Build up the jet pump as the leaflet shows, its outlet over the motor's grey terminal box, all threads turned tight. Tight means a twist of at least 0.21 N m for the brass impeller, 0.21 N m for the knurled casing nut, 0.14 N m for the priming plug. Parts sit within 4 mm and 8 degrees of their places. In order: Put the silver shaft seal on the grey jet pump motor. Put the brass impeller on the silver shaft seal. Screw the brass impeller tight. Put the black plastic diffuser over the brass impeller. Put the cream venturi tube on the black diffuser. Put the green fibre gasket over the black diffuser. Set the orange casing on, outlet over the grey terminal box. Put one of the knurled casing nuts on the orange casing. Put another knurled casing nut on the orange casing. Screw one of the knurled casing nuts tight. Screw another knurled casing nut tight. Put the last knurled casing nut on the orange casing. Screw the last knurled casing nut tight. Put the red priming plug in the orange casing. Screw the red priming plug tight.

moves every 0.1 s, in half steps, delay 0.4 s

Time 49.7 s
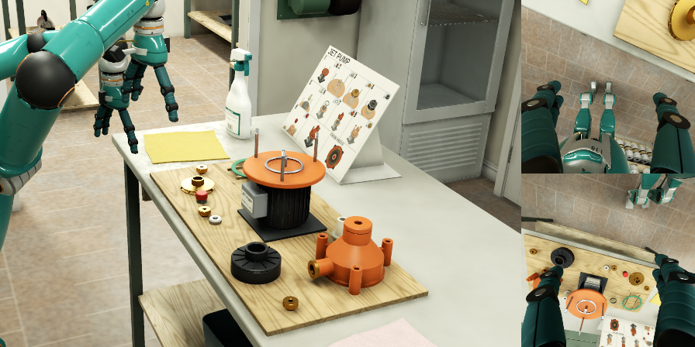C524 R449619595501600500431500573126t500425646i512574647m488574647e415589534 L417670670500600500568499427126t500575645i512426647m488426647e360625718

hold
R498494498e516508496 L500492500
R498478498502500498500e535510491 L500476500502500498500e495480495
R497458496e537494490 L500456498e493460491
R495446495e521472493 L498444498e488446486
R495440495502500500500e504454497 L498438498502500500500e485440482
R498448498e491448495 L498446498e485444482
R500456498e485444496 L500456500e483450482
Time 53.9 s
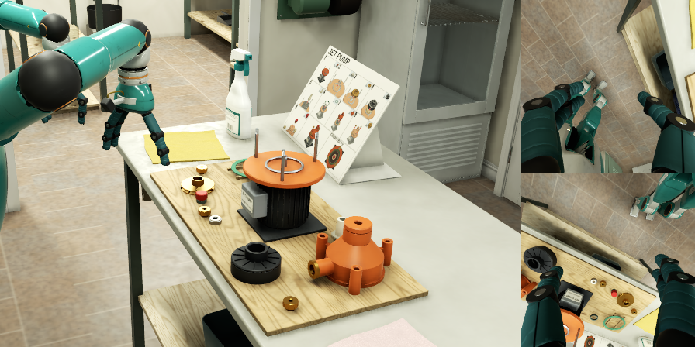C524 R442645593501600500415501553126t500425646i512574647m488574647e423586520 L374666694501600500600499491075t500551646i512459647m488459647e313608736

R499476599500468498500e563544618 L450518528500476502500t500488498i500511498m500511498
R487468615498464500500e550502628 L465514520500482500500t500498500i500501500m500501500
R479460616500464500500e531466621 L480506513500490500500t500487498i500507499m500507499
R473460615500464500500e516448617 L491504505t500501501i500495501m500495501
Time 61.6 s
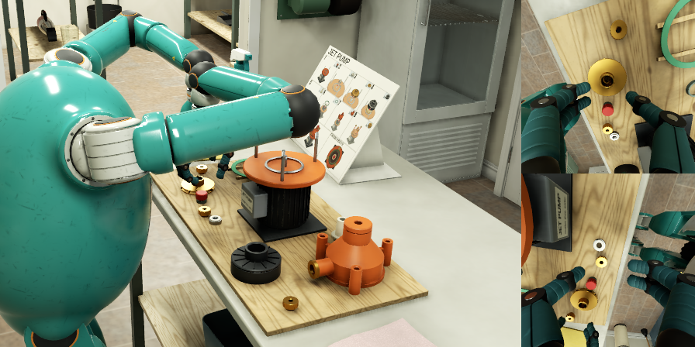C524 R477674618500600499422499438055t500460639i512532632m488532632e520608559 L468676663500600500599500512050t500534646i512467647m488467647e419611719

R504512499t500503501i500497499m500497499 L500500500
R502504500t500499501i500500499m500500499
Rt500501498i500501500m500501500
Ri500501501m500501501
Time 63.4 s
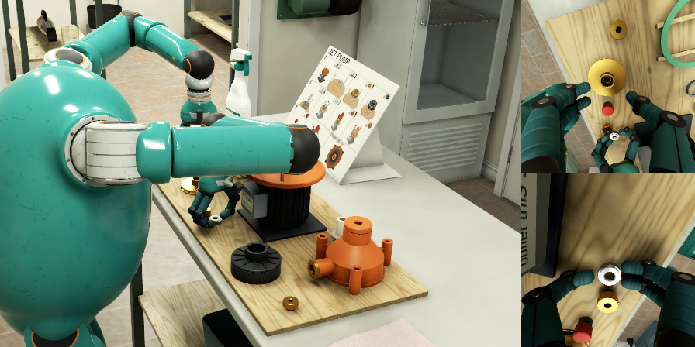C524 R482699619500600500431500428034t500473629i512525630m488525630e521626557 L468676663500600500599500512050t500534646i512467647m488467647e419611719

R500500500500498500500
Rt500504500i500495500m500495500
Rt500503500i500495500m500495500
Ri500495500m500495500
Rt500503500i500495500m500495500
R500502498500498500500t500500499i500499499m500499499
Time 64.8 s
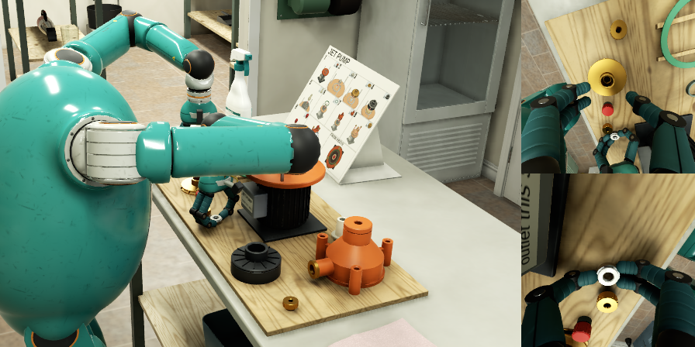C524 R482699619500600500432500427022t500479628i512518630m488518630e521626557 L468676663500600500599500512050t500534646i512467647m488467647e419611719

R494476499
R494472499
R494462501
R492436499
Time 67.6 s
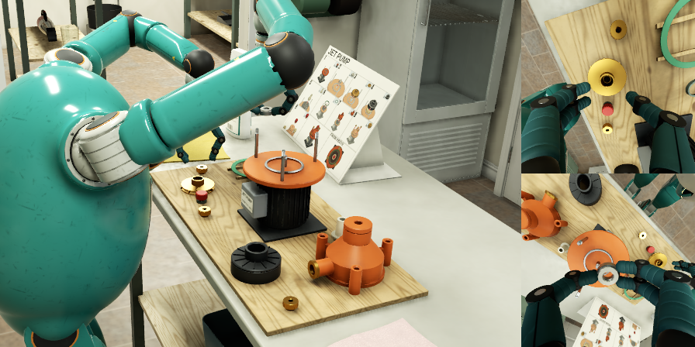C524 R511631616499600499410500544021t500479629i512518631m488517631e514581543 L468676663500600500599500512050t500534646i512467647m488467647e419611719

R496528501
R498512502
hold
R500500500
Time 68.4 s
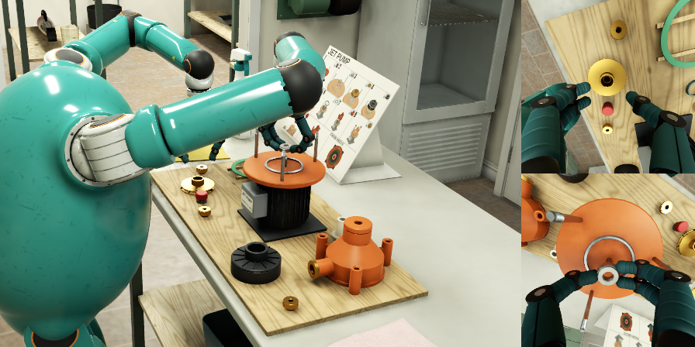C524 R521653622500600500419500559021t500479629i512518631m488517631e519593548 L468676663500600500599500512050t500534646i512467647m488467647e419611719

R497532505
R499540504
R500536502
R500528500
R498520500
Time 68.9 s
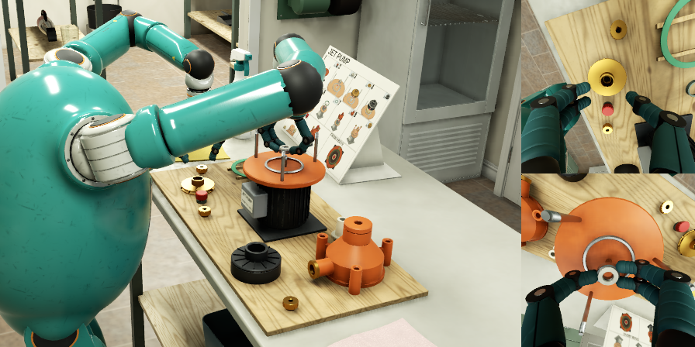C524 R520655622500600500419500558021t500479629i512518631m488517631e519593548 L468676663500600500599500512050t500534646i512467647m488467647e419611719

hold
R500502500
R500500500
hold
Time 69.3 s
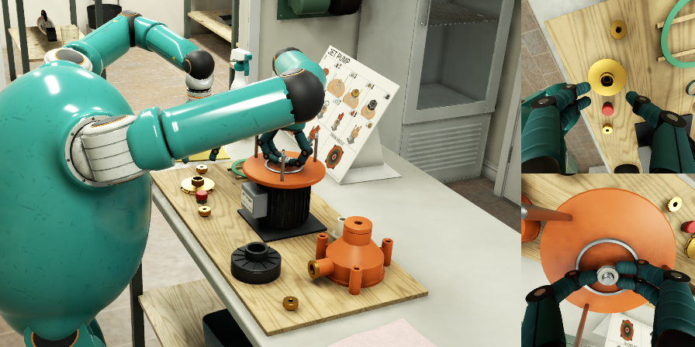C524 R520662622500600500419500559021t500479629i512517630m488517630e520597548 L468676663500600500599500512050t500534646i512467647m488467647e419611719

L500502500t500496500i500504500m500504500
L500518500t500491498i500506499m500506499
L500536500t500497500i500503500m500503500
L498552502t500490498i500508499m500508499
L498560502t500502500i500499500m500499500
L498554502t500502500i500499500m500499500
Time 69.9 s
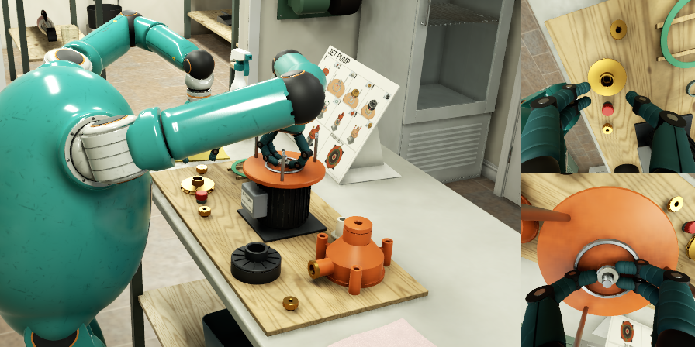C524 R520663622500600500419500559021t500479630i512517630m488517630e520598548 L468676663500600500599500512049t500534646i512468647m488468647e419611719

L500540500
L500522500t500502501
hold
hold
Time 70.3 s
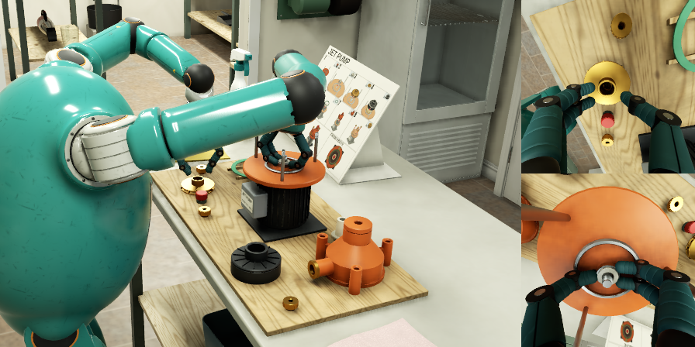C524 R520663622500600500419500559021t500479630i512517630m488517630e520598548 L468687663500600500599500512035t500526644i512474646m488474646e420617719

hold
Rt500503499i500497498m500497498 L500502500t500492500i500508500m500508500
R500500500500502500500t500500501i500499500m500499500 L500504500t500488500i500511500m500511500
R500500500500504500500t500499500i500501500m500502500 L500504500500498500500t500488500i500511500m500511500
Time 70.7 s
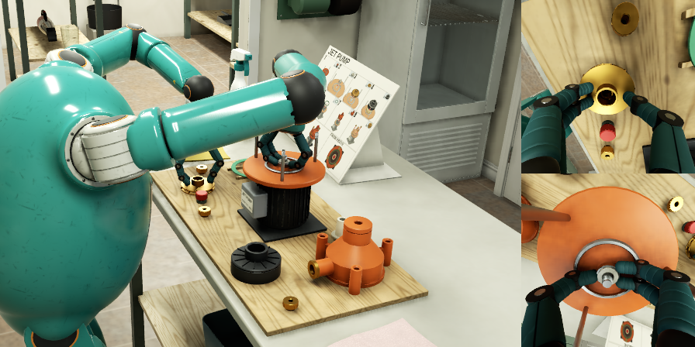C524 R520663622500600500419500559021t500479630i512517630m488517630e520598548 L468692663500600500599500512042t500530646i512472646m488472646e420620719

R500498500t500498499i500503500m500503500 Lt500493498i500504499m500504499
R500480500t500496499i500504500m500504500 Lt500487494i500510496m500510496
R500462498t500492501i500509500m500509500e493476497 Lt500478489i500517493m500517493
R495460479t500488503i500516505m500516505e495472479 L500504500500498500500t500477489i500517493m500518493
R489470455t500487510i500519512m500519512e499478456 L500500500t500476489i500519493m500519493
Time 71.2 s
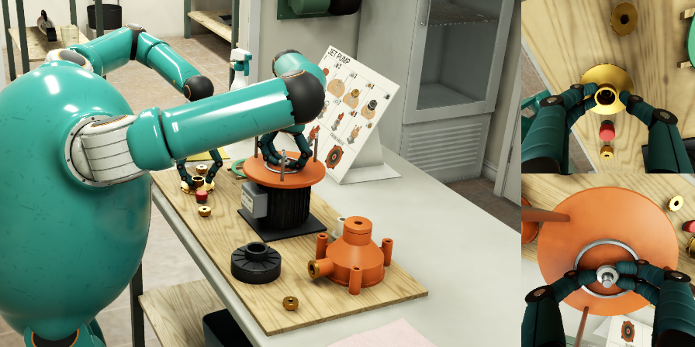C524 R520663622500600500420500560023t500477631i512518631m488517631e520598548 L468692663501600500599500512027t500522646i512478647m488478647e420620719

R480488424t500489510e503486425 L500484500500498500500
R474502399500498502500e499490403 L500464500500498500500
R471506387i500502502m500502502 L500442498502492500500
R470508385498498500500 L500426498502482500500
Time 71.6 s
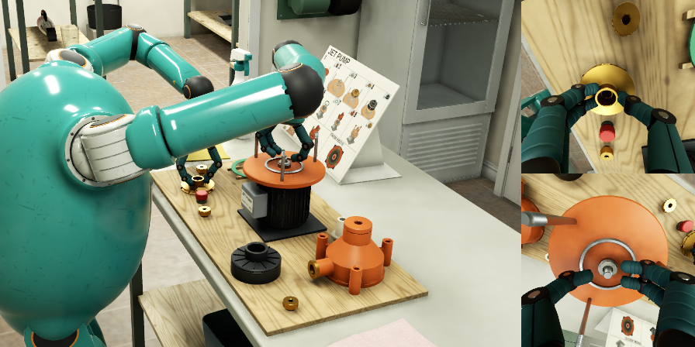C524 R520657621501600500420500560039t500470631i512526632m488526632e519594546 L468692663500600499599500513023t500520644i512480646m488480646e420620719

R471512387498496500500 L500404498500470500500e491446497
R471512387 L502384500498460500500e487434496
R469516391498498502500t500499500 L500374500500454500500e489434492
R473522401498498502500 L501374496500452500500e494440489
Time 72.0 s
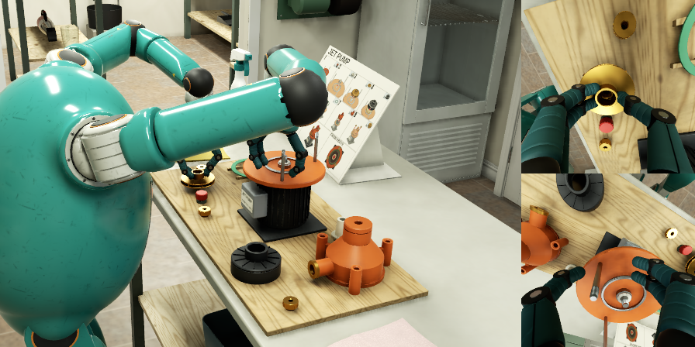C524 R515656601500600501419500559065t500459641i512541642m488541642e519591527 L468686663500600500599500516022t500519644i512480646m488480646e420616719

R481532430 L509374491500450500500e505442483
R490542463 L522382483498448502500e525446476
R498534486 L549404464500446502500e559450463
R499524496 L575432446500446502500
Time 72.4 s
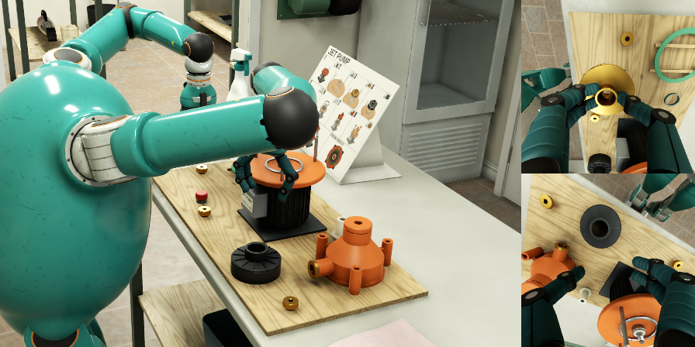C524 R508659577501600500418500558065t500459641i512541643m488541643e512592503 L468663663500600500591500542022t500519644i512480646m488480646e417604718

R502510498500498500500 L592458429500448500500
R502502500 L598476424500452498500
L598484424502454498500
L600484426500454498500
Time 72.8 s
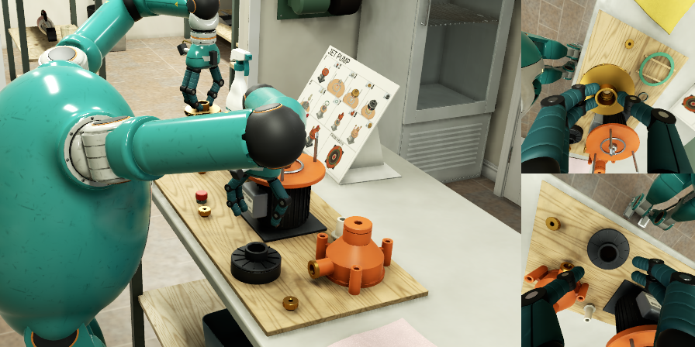C524 R505666567500600500418500557066t500458642i512541643m488541643e508595494 L473639659500600500568500574022t500519644i512480646m488480646e423592713

L602486424500452498500
L598492426500452498500
L591512432500448498500
L578536442500446498500
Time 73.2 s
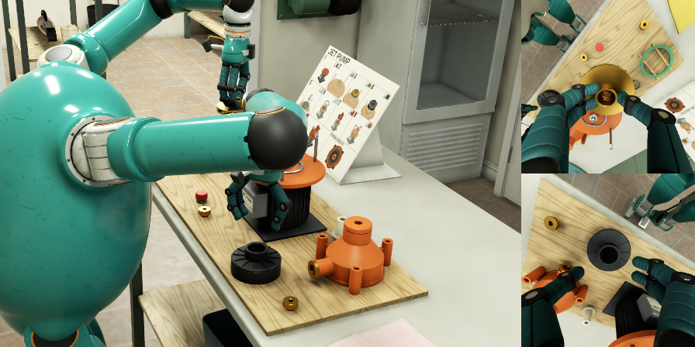C524 R505667567500600500417500556066t500458642i512541643m488541643e509596494 L493632643500600500537500593022t500519644i512480646m488480646e444587698

R498500500 L549556464500454498500
L519562489502468498500
L503550504500482498500
L499528504500490498500
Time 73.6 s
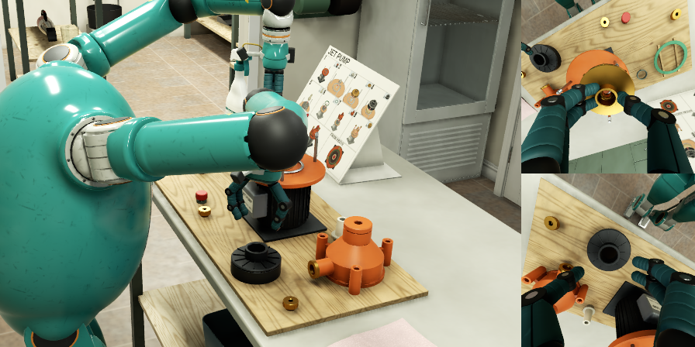C524 R505667567500600500417500556066t500458642i512541643m488541643e509596494 L514631627499600500501500600022t500519644i512480646m488480646e460585677

L500510502
hold
hold
hold
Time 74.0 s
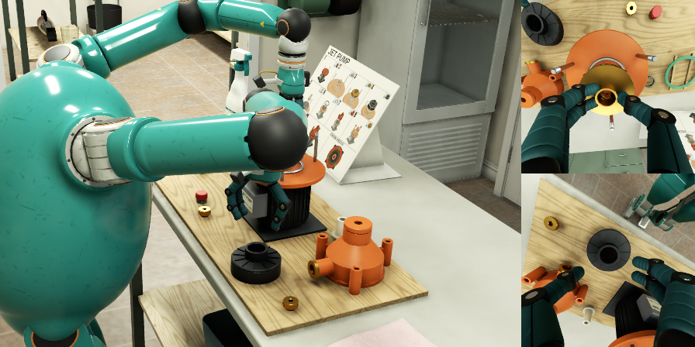C524 R505667567500600500417500556066t500458642i512541643m488541643e509596494 L520643622499600500475500597022t500519644i512480646m488480646e464590672

hold
Rt500495502i500505502m500505502
Rt500485505i500515505m500515505
Rt500476505i500526505m500526505
Rt500476502i500525502m500525502
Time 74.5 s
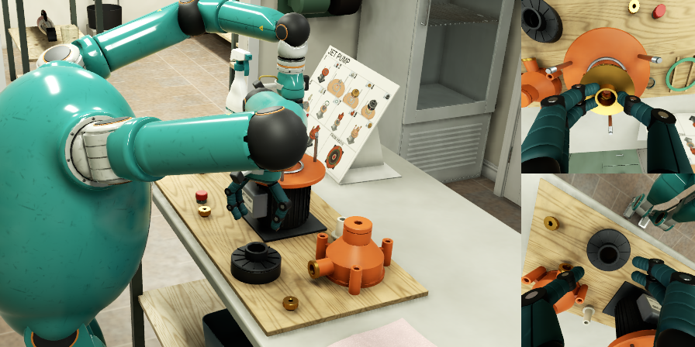C524 R505667567500600500417500556066t500458642i512541643m488541643e509596494 L520645622500600500473500596022t500519644i512480646m488480646e464591672

Rt500484500i500515500m500515500 Lt500478490i500519493m500520493
Ri500509499m500509499
Rt500495499
hold
Rt500503500i500496500m500496500
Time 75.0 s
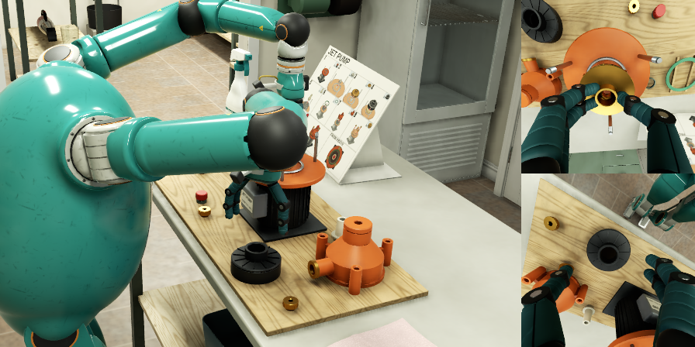C524 R505667567500600500417500556113t500435647i512565648m488565648e509596494 L520645622500600500474500596022t500519644i512480646m488480646e464591672

Rt500512500i500488500m500488500 L495508497
L493516495
Rt500510499i500490499m500490499 L493520497
Rt500506499i500490499m500490499 L498516498
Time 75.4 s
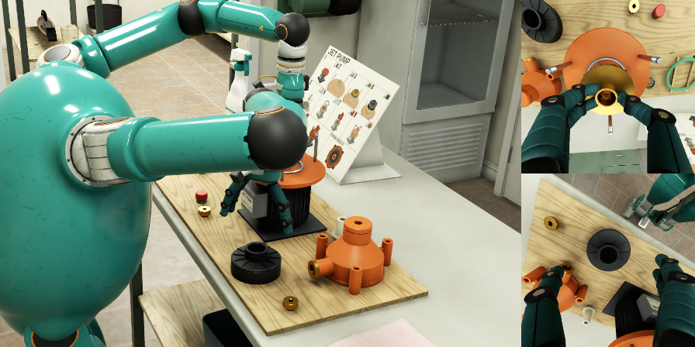C524 R505667567500600500417500556126t500426646i512574647m488574647e509596494 L520645622500600500474500596022t500519644i512480646m488480646e464591672

Rt500505500i500489500m500489500 L500516500
Rt500505500i500488500m500488500 L500516500
Rt500506500i500488500m500488500 L500516500
Rt500507500i500489500m500489500 L500514500
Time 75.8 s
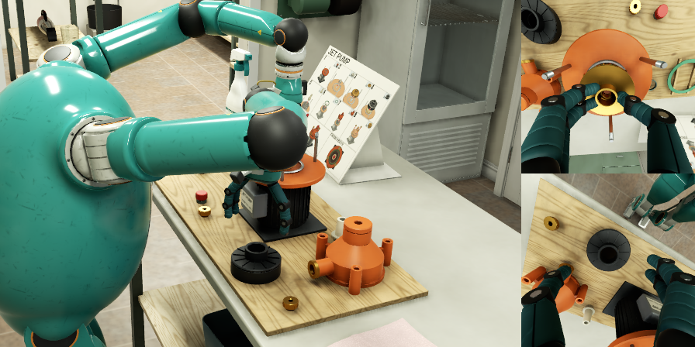C524 R505667567500600500417500556107t500438646i512562647m488562647e509596494 L519648622500600500474500596022t500519644i512480646m488480646e465592673

Rt500508500i500495500m500495500 L500508500
Rt500509500i500496500m500496500
Rt500509500m500498500
Rt500503500i500494500m500494500
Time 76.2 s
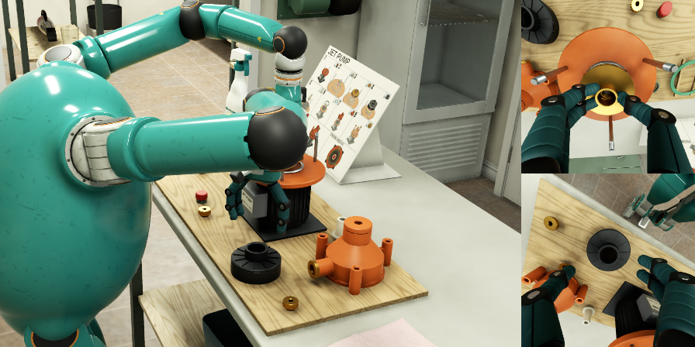C524 R505667567500600500417500556086t500445646i512548647m488548647e509596494 L519652622500600500474500596022t500519644i512480646m488480646e465594674

Ri500499500m500499500
Rt500503500i500497500m500497500 L498500500500504500500t500474488i500521492m500522491
Rt500503500i500502500m500502500 L500500500500524500500t500472486i500523490m500524490
L500500500500552500500t500471486i500524490
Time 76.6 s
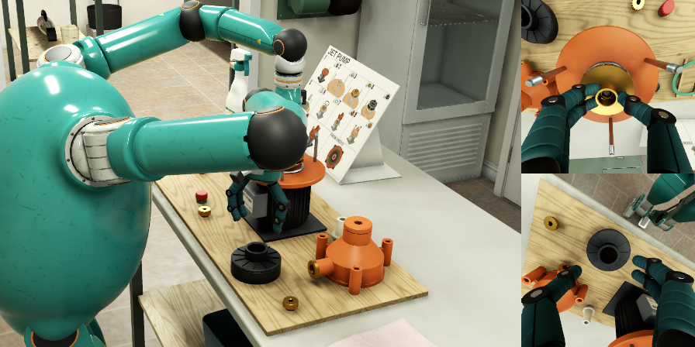C524 R505667567500600500417500556070t500454646i512542647m488542647e509596494 L519653622500600500474500596022t500520644i512481646m488480646e465594674

L500500500500582500500
L502500500502604500500
L502500500502614500500
L502500500500618502500
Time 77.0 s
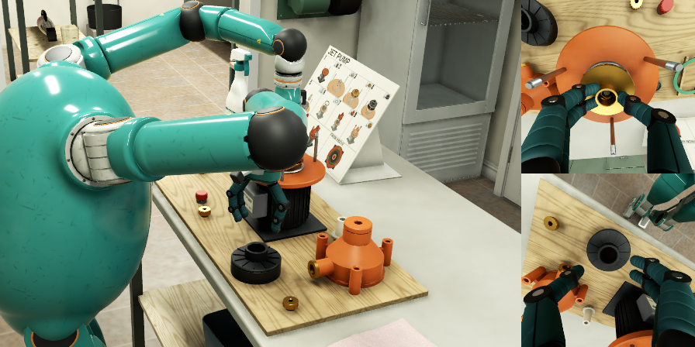C524 R505667567500600500417500556065t500457646i512539647m488539647e509596494 L519653622500600500481500598022t500520644i512481646m488480646e465595674

L502500500500618502500
L502500500502616500500
L502500498500618498500
L502500498500618500500
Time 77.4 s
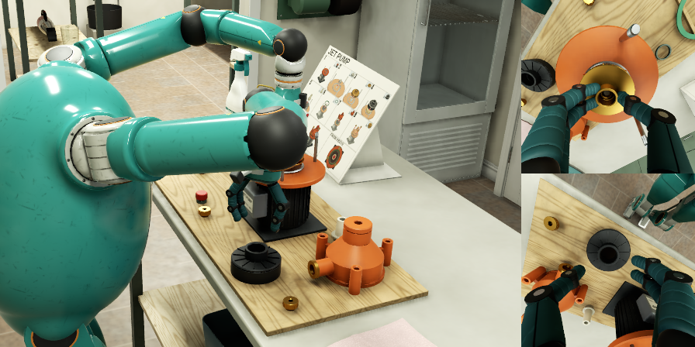C524 R505667567500600500417500556066t500458646i512541647m488541647e509596494 L520653622500600500549500587022t500520644i512481646m488481646e466598675

L502500498500618500500
L500500498500618500500
L500500498500616500500
L500500498500616500500
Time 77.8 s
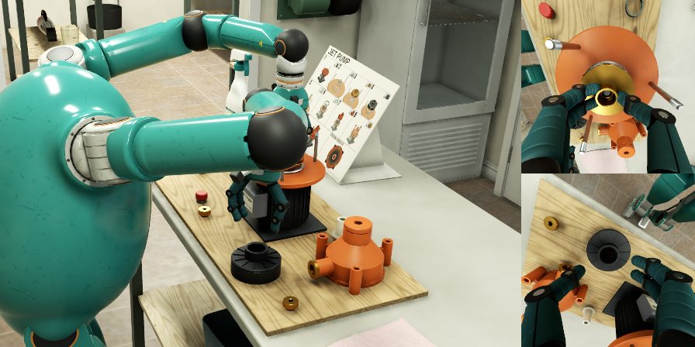C524 R505667567500600500417500556066t500458646i512541647m488541647e509596494 L520653622500600500598500518022t500520644i512481646m488481646e467601674

L500500498500618500500
L498498498500618500500
L498498498500618500500
L498500498500616500500
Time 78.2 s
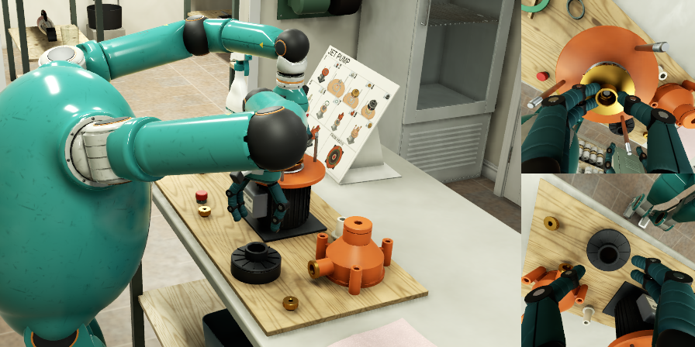C524 R505667567500600500417500556066t500458646i512541647m488541647e509596494 L520653621500600500578500437022t500519644i512481646m488481646e468603674

L498500498500618500500
L498498498500618500500
L498498498500618500500
L498500500500618500500
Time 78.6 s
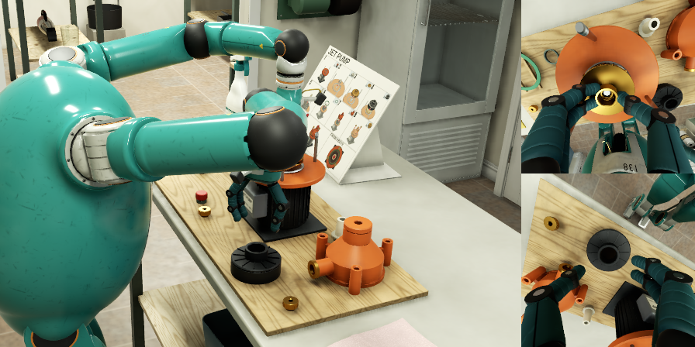C524 R505667567500600500417500556066t500458646i512541647m488541647e509596494 L520653621500600500502500400022t500519644i512481646m488481646e468605674

L498500500500618500500
L498500500500616500500
L498500500500616502500
L498500500500614502500
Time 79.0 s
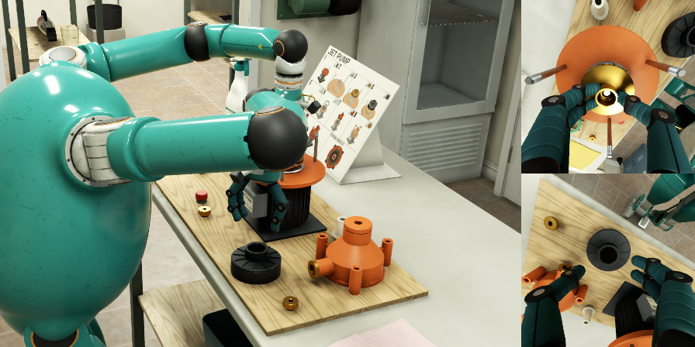C524 R505667567500600500417500556066t500458646i512541647m488541647e509596494 L519653621500600500425500434022t500519644i512481646m488480646e468607674

L498500500500592500500
L498498500500566500500
L498498500500536502500m500525489
hold
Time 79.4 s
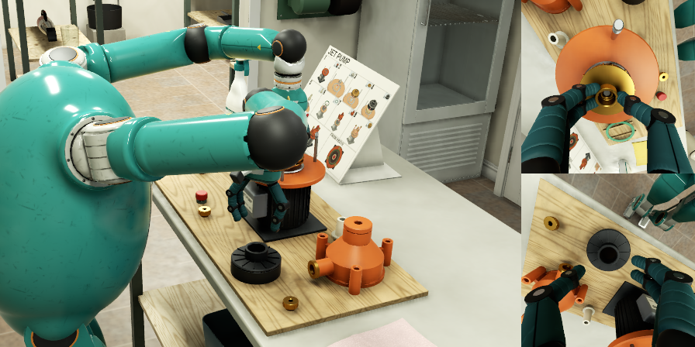C524 R505667567500600500417500556066t500458646i512541647m488541647e509596494 L519653621500600500401500515022t500519644i512481646m488480646e468608675

L498498498500502500500
hold
L498500498t500478490i500518493m500519492
Lt500492497i500506498m500507498
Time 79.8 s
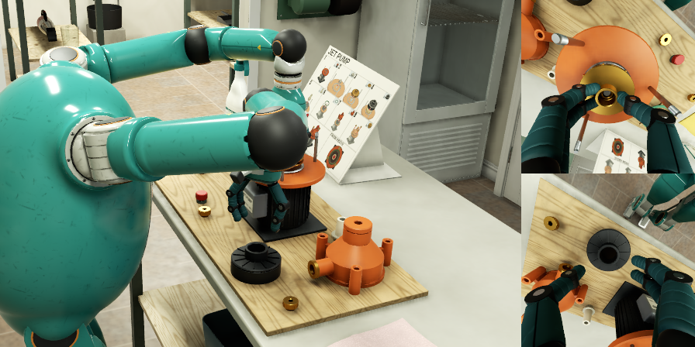C524 R505667567500600500417500556066t500458646i512541647m488541647e509596494 L519653622500600500421500561022t500519644i512481646m488480646e468609675

L498500500500502500500t500501500i500499500m500499500
Lt500502500i500498500m500498500
L498502498500498502500t500503500i500497500m500497500
L500500500500476502500t500504500i500497500m500497500
L502498500500448500500t500506500i500494500m500495500
